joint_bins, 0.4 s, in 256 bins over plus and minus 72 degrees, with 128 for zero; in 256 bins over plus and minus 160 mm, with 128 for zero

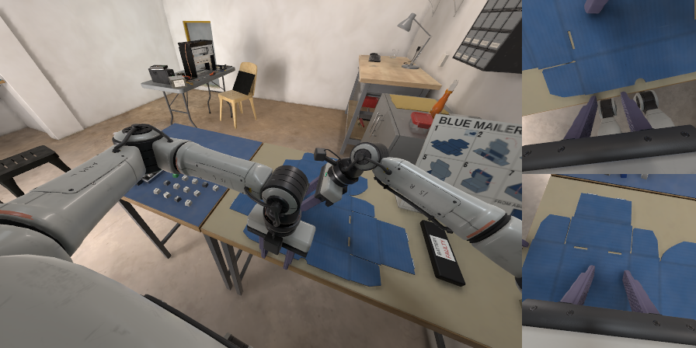R joints 73 14 -77 71 -91 69 -39, 531 62 19, 0 49 -87, 100 1 0, 60. L joints 79 29 -90 121 -101 91 89, 335 73 13, 1 0 -100, -6 -100 0, 50. Torso joints 318. Base. Camera 145 33 474, 68 29 -67, 40 -92 0

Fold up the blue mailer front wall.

128 128 128 128 128 128 128 120 128 128 128 127 128 128 127 100 128 128 128 128
